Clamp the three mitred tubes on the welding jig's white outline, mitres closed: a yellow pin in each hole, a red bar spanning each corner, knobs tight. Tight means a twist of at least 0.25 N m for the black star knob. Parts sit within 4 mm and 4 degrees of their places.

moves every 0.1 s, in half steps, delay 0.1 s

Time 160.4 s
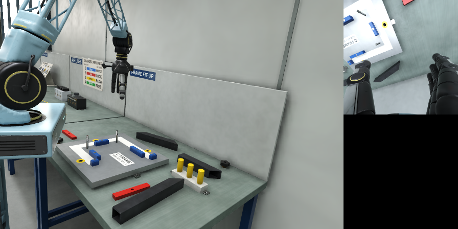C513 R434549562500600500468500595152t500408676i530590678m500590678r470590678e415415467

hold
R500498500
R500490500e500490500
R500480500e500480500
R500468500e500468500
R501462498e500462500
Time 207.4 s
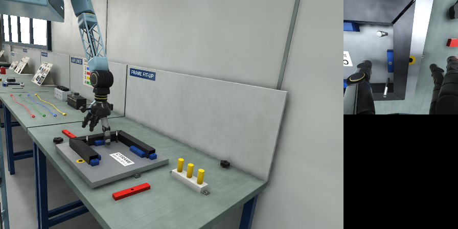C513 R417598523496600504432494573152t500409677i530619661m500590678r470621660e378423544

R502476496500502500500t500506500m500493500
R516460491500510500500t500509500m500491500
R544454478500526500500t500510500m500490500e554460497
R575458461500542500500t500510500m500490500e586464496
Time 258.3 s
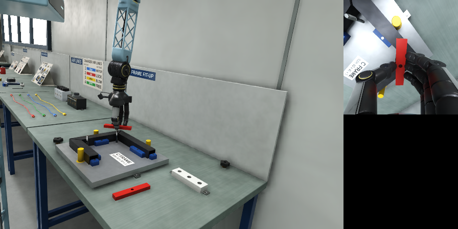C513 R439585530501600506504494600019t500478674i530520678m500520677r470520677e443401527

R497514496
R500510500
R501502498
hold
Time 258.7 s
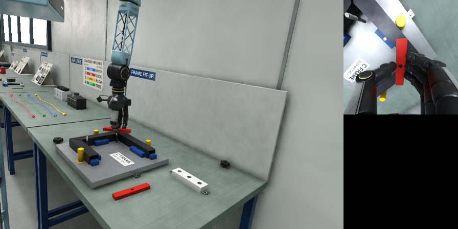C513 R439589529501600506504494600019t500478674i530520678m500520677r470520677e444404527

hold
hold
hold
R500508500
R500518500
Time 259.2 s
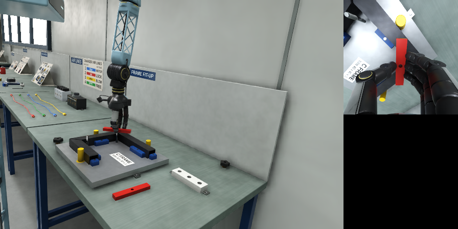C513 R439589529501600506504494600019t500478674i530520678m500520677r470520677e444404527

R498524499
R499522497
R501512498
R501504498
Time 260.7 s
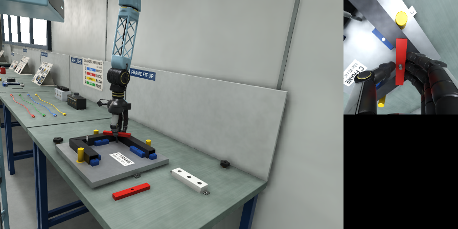C513 R439594529501600506504494600024t500475675i530522678m500522678r470522678e444409528

Rt500494501r500505500
Rt500498501
Rm500501500
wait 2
R499478497t500498500i500503500m500503500r500503500
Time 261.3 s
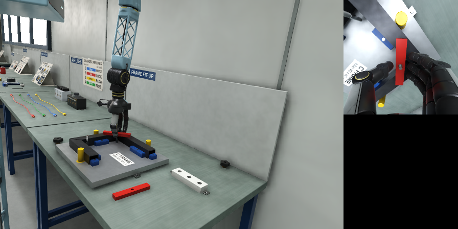C513 R439594529501600506504494600037t500468676i530529678m500529678r470529678e444409528

R502456492500498500500
R513442468500492500500
R523448435499486502500
R538462404499480502500t500499500
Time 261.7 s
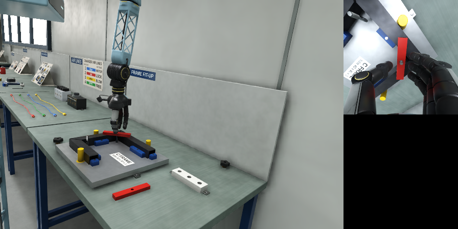C513 R439587526501600506502494600041t500467676i530532678m500531678r470532678e445402526

R545480386500476500500
R546496377500474500500e584506441
R546506377500474500500e585520439
R547514378499474502500
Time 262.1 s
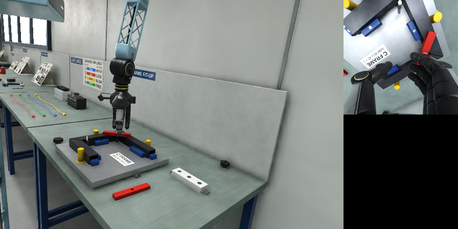C513 R447581505500600506486494599042t500466676i530532678m500532678r470532678e459398516

R546518377499474502500
R545522379500474500500
R545526379500474500500
R546530380498476499500
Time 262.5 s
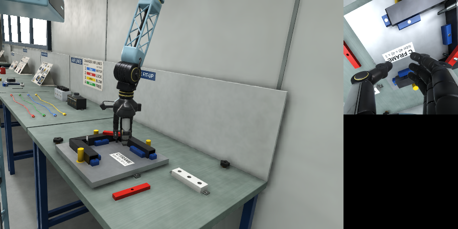C513 R456585480498600506468494594042t500466676i530532678m500532678r470532678e475405503

R546532380498476499500
R546534381500476500500
R545536383500476500500
R543538387500476500500
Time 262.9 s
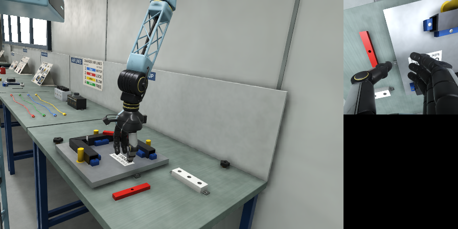C513 R466591456497600505452494587042t500466676i530532678m500532678r470532678e487415490

R539538398498478499500
R530534423498484499500
R518528450498490499500
R509516475
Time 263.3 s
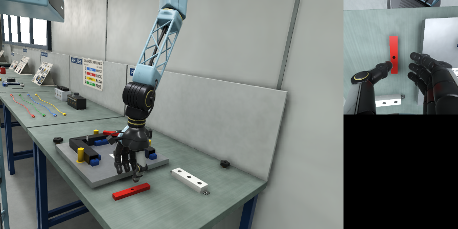C513 R473599436496600505439494579042t500466676i530532678m500532678r470532678e496425477

R504506493
hold
hold
hold
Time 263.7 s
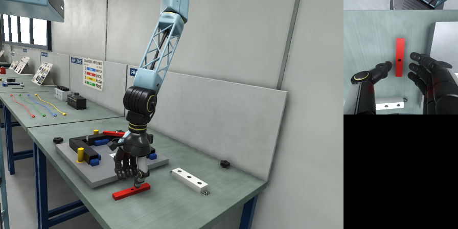C513 R474601432496600504437494578042t500466676i530532678m500532678r470532678e496428476

hold
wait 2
R500514500
R502530501
R502542501
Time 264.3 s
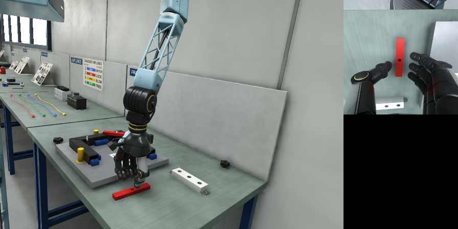C513 R474602433496600504438495578042t500466676i530532678m500532678r470532678e496428476

R503542499
R501536498
R500528500
R500516500
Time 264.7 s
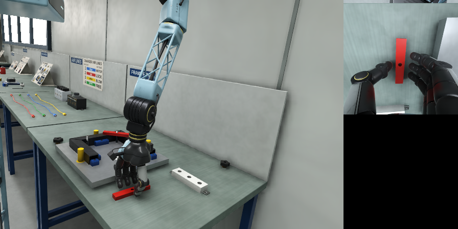C513 R475610433496600504437494578042t500466676i530532678m500532678r470532678e496436475

hold
R499508502502500501500
Rt500498501
hold
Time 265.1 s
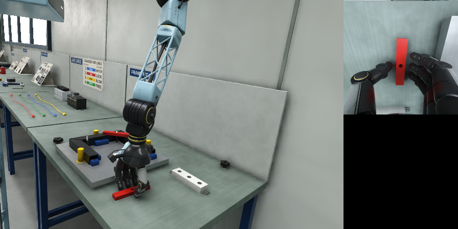C513 R475611432497600503438496578041t500467675i530532678m500532678r470532678e495438477

Rt500501501i500496500m500497500r500497500
Rt500505501i500493500m500494500r500494500
Rt500509501i500490500m500491500r500491500
Rt500511501i500489500m500489501r500489501
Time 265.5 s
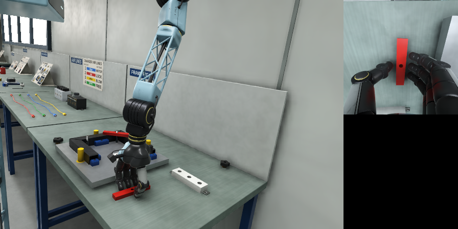C513 R475611432498600503438496578036t500468675i530528678m500528678r470528678e495438477

Rt500512500i500495500m500490500r500490500
Rt500505500i500501500m500495500r500501500
Rt500501500i500499500m500499500r500499500
Rt500510496i500494498m500494498r500494498
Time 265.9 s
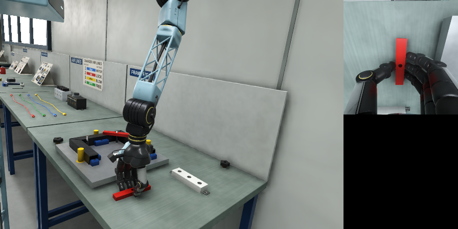C513 R475611432498600503438496578022t500475676i530522678m500520679r470522678e495438477

Rt500520492i500487496m500489496r500487496
Rt500527488i500485495m500484494r500484495
Rr500486495
R496506503
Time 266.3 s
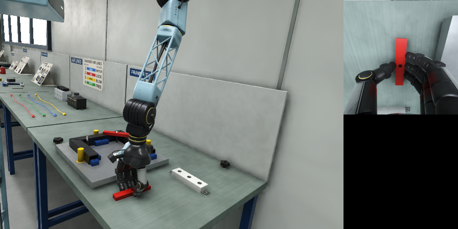C513 R475611432497600503438496578019t500477675i530519678m500519678r470519678e495438477

hold
hold
R495488504
R490468510502496501500
R472448526502490501500
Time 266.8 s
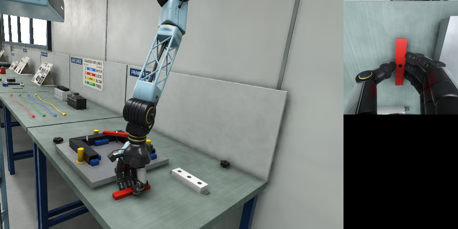C513 R475610433497600504437495578019t500477675i530519678m500519678r470519678e496437477

R449438548502484501500
R431440570500478500500
R419450579500472500500
R413458585499470502500
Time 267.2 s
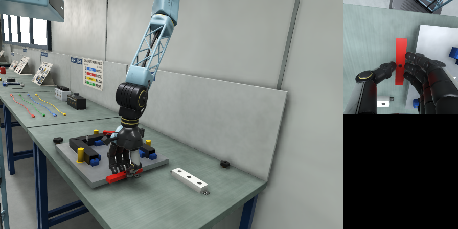C513 R464599443497600504428495569019t500477675i530519678m500519678r470519678e488429490

R413462582499470502500
R413464585500470500500
R411470586500470500500
R410472588500470500500
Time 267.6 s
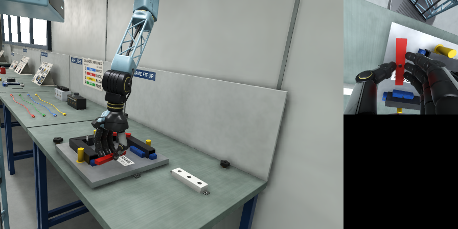C513 R447591461495600503415495553019t500477675i530519678m500519678r470519678e467423513

R412474587500470500500
R411476586500470500500
R412476587500470500500
R410480588499468502500
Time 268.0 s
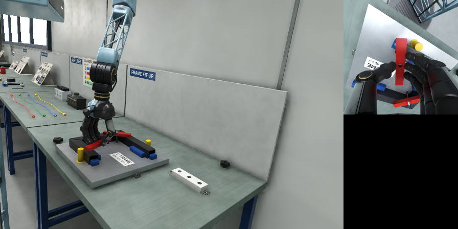C513 R429587479495600502406495533019t500477675i530519678m500519678r470519678e440417531

R411482586502468501500
R414486583502472501500
R423488576502474501500
R441496559500480500500
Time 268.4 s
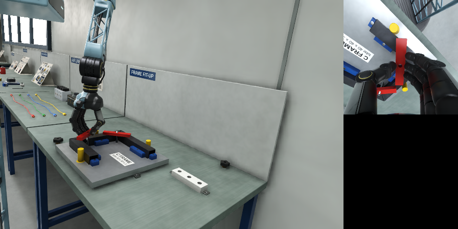C513 R413584494495600501401495515019t500477675i530519678m500519678r470519678e414409539

R461502538500486500500
R482504517
hold
R501498498
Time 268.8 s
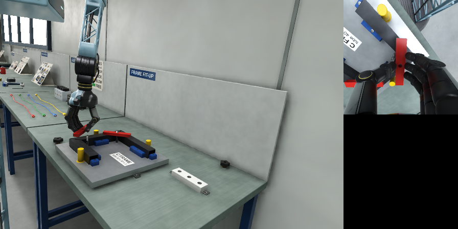C513 R404584503495600500400495504019t500477675i530519678m500519678r470519678e402406541

hold
hold
hold
hold
hold
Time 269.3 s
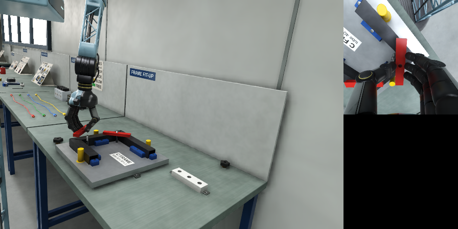C513 R404584503494600500400494505019t500477675i530519678m500519678r470519678e402406541

R517502498500498500500e522504496
R531506496e540508494
R534510496
R522512498
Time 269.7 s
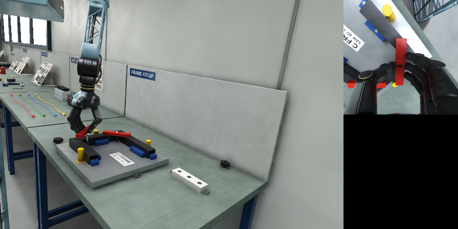C513 R408585503494600500400494504019t500477675i530519678m500519678r470519678e406407541

R507514499
R502514501
hold
R501502498
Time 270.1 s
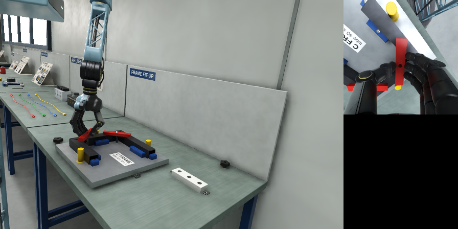C513 R410588503494600500400494504019t500477675i530519678m500519678r470519678e409410541

hold
hold
hold
R500508500
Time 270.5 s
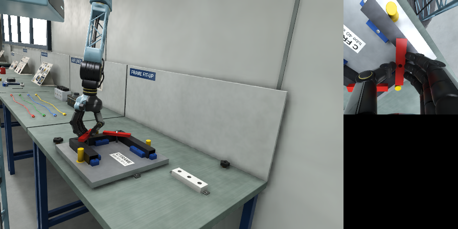C513 R410589502494600500400494504019t500477675i530519678m500519678r470519678e409411541

R500518500t500525490i500486495r500486495
R500524500
R500522500
R501514498
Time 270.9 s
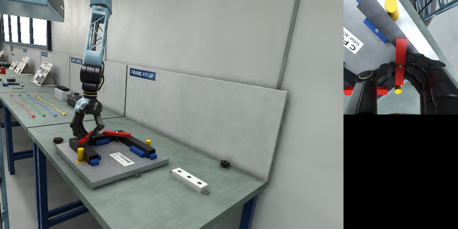C513 R410593503494600500400494504019t500477675i530519678m500519678r470519678e409414541

hold
hold
hold
R500500500t500513496i500493498m500492498r500493498
R500498500t500499500i500499500m500499500r500499500
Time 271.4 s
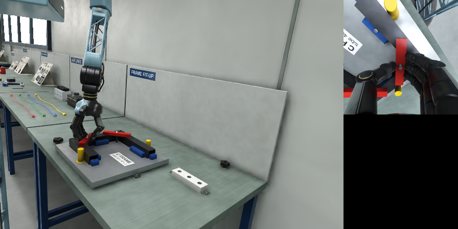C513 R410594502494600500400494504019t500477675i530519678m500519678r470519678e409416542

Ri500501500m500501500r500501500
hold
R500500500t500500499i500501499m500501499r500501499
Rt500499500i500501500r500501500
Rt500495500i500505500m500505500r500505500
Rt500492500i500508500m500509500r500508500
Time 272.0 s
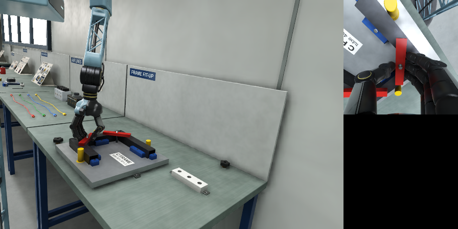C513 R410594503494600500400494504024t500474675i530521678m500521678r470521678e409416542

Rt500492500m500508500
Rt500496500
R500490500i500503500r500502500
R498472499t500497500i500505500m500504500r500505500
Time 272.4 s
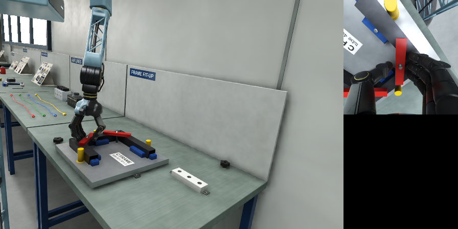C513 R410594503494600500400494504039t500467676i530529678m500529678r470529678e409416542

R490452506t500493500i500508500m500507500r500508500
R475440512500504500500t500490500i500510500m500510500r500511500
R450448525500508500500r500508500
R423470538500512500500
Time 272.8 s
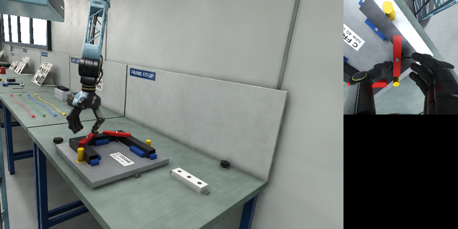C513 R406584504494600501400494505054t500460676i530537678m500537678r470538678e407407541

R405496549500516500500t500498500
R396516553500518500500
R397534552500518500500
R400544551500516500500
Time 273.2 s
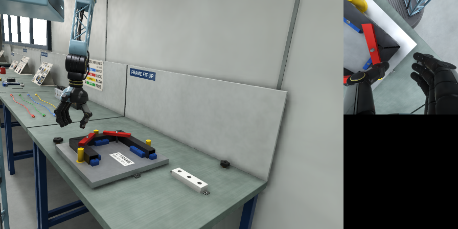C513 R387584514495600501402495517059t500457675i530540678m500540678r470540678e392402542

R406550547500514500500
R415552545500514500500
R429550535500512500500
R454542523502508501500
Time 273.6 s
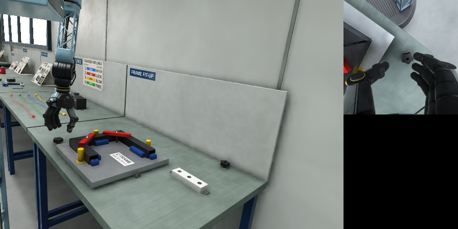C513 R369594524495600501404495527059t500457675i530540678m500540678r470540678e375410543

R477528513
R494512503
hold
hold
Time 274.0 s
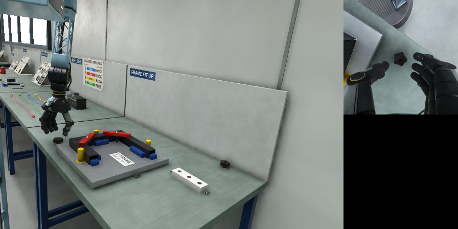C513 R365599526495600502405495529059t500457675i530540678m500540678r470540678e369416543

hold
R500500500
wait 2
R497514501500502500500
R497530501500504500500
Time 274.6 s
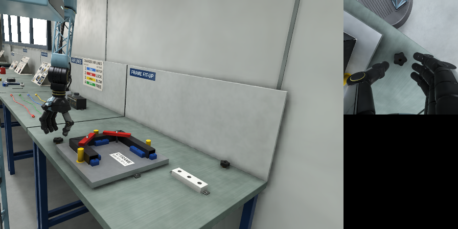C513 R364599526495600502404494529059t500457675i530540678m500540678r470540678e370416543

R496544500500504500500
R498544499
R498538499500502500500
R500528500
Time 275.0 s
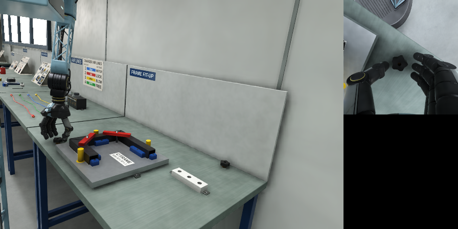C513 R364608527495600502405495531059t500457675i530540678m500540678r470540678e369423544

R500514500
hold
hold
hold
R500500500
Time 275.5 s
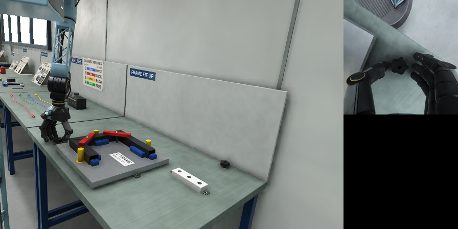C513 R364610527495600502405495532059t500457675i530540678m500540678r470540678e369427544

Rt500503500i500497500m500497500r500497500
Rt500507500i500493500m500493500r500493500
Rt500510500i500490500m500490500r500490500
Rt500512500i500489500m500489500r500488500
Rt500511500i500490500m500490500r500489500
Rt500503500i500498500m500498500r500498500
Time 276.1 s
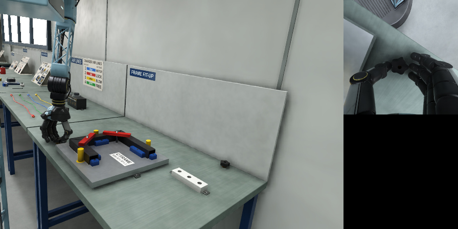C513 R364610527495600502405495532042t500466676i530531678m500531678r470531678e369427544

Rt500506498i500499499m500496499r500499499
Rt500511496i500498498m500493497r500498498
hold
Rt500512497i500495499m500489497r500495499
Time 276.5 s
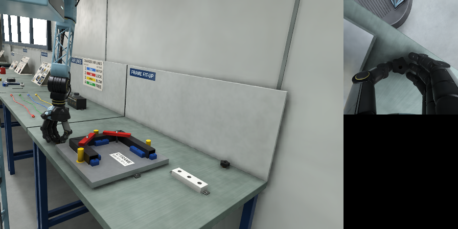C513 R364610527495600502405495532038t500470675i530527677m500531678r470526677e369427544

Rt500510498
Rt500509498m500487497
Ri500498500m500485497r500498500
R501496498t500509497i500498500r500498500
